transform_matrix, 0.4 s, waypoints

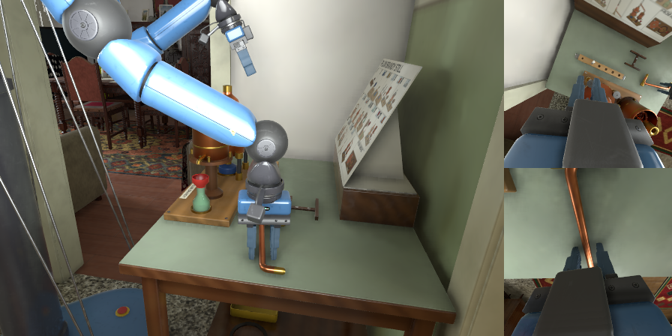R 533 -252 794, 1 2 -100, 100 -6 1, 32. L 526 213 1100, 42 0 -91, 0 -100 0, 17. Base. Camera 473 -802 1176, 6 93 -35, 100 -6 2
right matrix: 0.065 0.998 0.007 0.533 0.998 -0.065 0.016 -0.252 0.016 0.006 -1.000 0.794; gripper: 0.032
left matrix: 0.907 -0.002 0.422 0.526 -0.001 -1.000 -0.002 0.213 0.422 0.001 -0.907 1.100; gripper: 0.017
base: 0.000 0.000 0.000

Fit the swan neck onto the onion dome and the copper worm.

right matrix: 0.065 0.998 0.010 0.533 0.998 -0.065 0.014 -0.252 0.015 0.010 -1.000 0.794; gripper: 0.000
